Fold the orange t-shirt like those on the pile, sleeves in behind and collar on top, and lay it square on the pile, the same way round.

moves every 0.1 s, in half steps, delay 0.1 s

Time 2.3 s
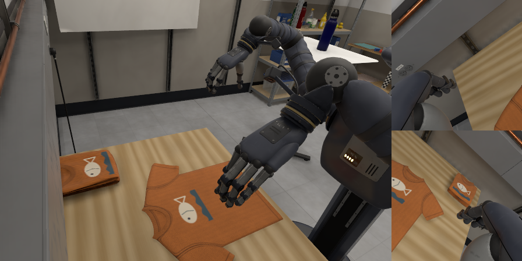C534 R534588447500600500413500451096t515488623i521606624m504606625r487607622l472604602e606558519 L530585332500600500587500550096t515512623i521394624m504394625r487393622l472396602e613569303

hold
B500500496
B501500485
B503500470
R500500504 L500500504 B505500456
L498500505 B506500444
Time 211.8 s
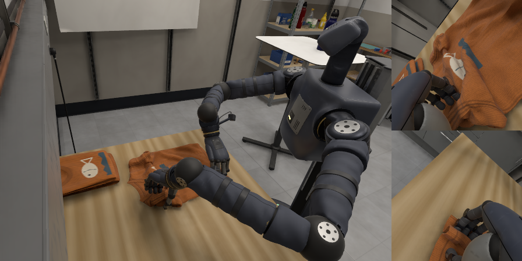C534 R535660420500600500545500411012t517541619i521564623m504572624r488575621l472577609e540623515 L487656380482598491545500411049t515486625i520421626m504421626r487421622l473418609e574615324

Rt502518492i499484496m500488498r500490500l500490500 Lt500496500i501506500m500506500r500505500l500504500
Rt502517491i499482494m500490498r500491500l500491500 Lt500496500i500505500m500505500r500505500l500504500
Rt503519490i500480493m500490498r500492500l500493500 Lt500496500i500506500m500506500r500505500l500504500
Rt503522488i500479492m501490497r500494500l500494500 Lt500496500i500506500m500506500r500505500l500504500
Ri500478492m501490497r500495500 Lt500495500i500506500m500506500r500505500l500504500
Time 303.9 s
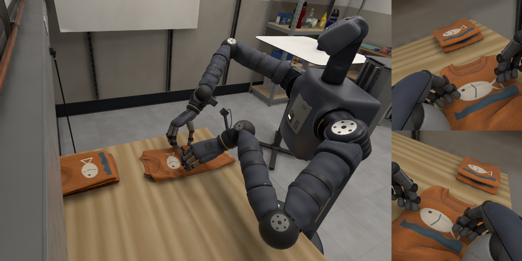C534 R500651444509592462413489453042t515518625i521576625m504576625r488576622l472579609e546580543 L511651422475592530590511542057t515489624i521417625m504417625r487417622l473415610e562631342

R518492508t501511498i500495499m500497499l500498500 L510498503499500503500
R515496507497500503500t500497500i500499500m500499500 L508502504
R510502505498500505500 L505504502
R503508503498500505500 L503506501498500501500
R500516500 L501510502
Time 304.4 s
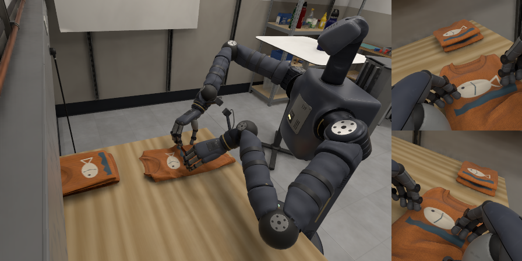C534 R504650446505591460413484453036t515522624i521573625m504574625r488575621l472576609e548583548 L513651422474592530590512542056t515489624i521418625m504418625r487417622l472415609e562632342

R495522498 L501516502
R492524495t500499500 L502520499
R489522493 L502522499
R490520495 L500520500
R492518495 L500518500
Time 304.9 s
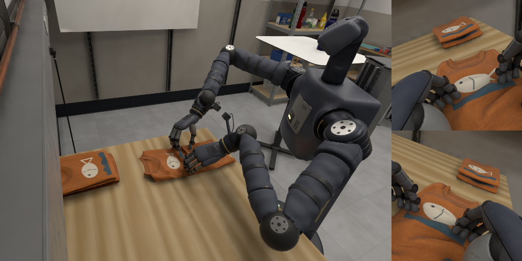C534 R502655445504591459413483453038t515520624i521573625m504574625r488575621l472576609e547589548 L513656423473592529590513542056t515489624i521418625m504418625r487417622l472415609e564634342

R494518496 L499516498
R495514498 L500512500
L500508500
hold
Lt499500500
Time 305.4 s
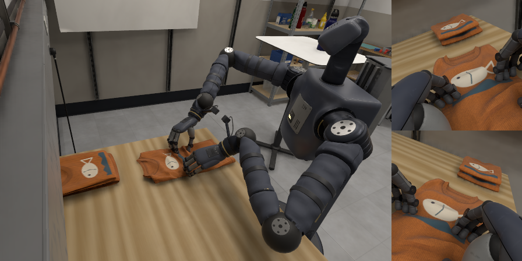C534 R501658444504591459413483453038t516520624i521573625m504574625r488575621l472576609e546591546 L513658423473592529590513542056t516489624i521418625m504418625r487417622l472415609e565635342

hold
Rt499502500i500498500m500497500r500498500l500498500 Lt499497500i500503500m500502500r500503500l500501500
R500506500499500503500t499504500i500496500m500495500r500496500l500496500 L498504501499500503500t499495500i500505500m500505500r500505500l500504500
Ri500496500m500495500l500496500 Li500505500r500505500
R501504502499502503500t499504500i500496500m500495500r500496501l500495500 L497506499497498503500t499495500i500505500m500505500r500505500l500504500
Rt499503500i500496500m500495500r500496501l500495500 L497506499497498503500t499496500i500505500m500505500r500505500l500503500
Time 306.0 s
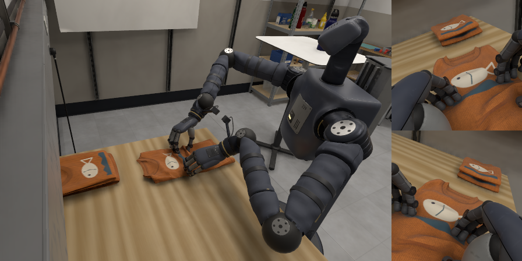C534 R501658444503591459413482453031t516523624i521569625m504569625r488571621l472572609e546592547 L513658423472592529590514542048t516486624i521423625m504422625r487422622l473419610e565635341

R501504502499500503500t499503500i500496500m500495500r500496500l500495500 L499506498497500503500t499496500i500505500m500505500r500505500l500504500
Rt499503500i500496500m500495500r500494500l500495500 L497506499498500505500t498496500i500505500m500505500r500505500
R501504502499500503500t499504500i500496500m500494500r500494500l500494500 Lt498496500i500505500m500505500r500505500l500504500
Rt499504500i500495500m500494500r500495500l500494500 L497506499497500503500t498496500i500505500m500505500r500505500l500504500
R501504502499500503500t499504500i500495500m500494499r500494500l500494500 L497506499497500503500t498496500i500505500m500505500r500505500l500504500
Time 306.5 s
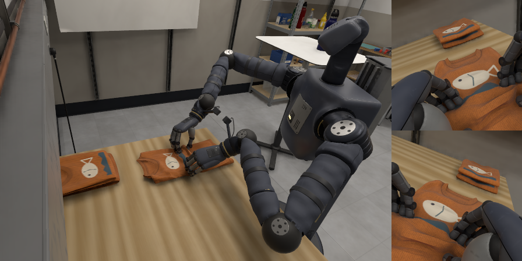C534 R501658444501591458414479454020t516528624i521563625m504561626r488564622l472563609e547594548 L513658422469591528589517542035t517481624i521431625m504430625r487430622l472425610e565636342

Rt499504500i500495500m500494499r500494500l501494500 L499506498497500503500t498496500i500505500m500505500r500505500l500504500
Rt499504500i500495500m500494500r500494500l501494500 L499506498497500503500t498496500i500505500m500505500r500505500l500504500
R501504502499500503500t499505500i500495500r500494499l500494500 L499506498497500503500t498496500i500505500m500505500r500505500l500505500
Rt499505500i500495500m500495500r500494499l500494500 L497506499497500503500t497496500i500505500m500505500r500505500l500505500
Rt500506500i500494500m500494499r500494500l500494500 L497506499497500503500t497496500i500505500m500505500r500505500l500505500
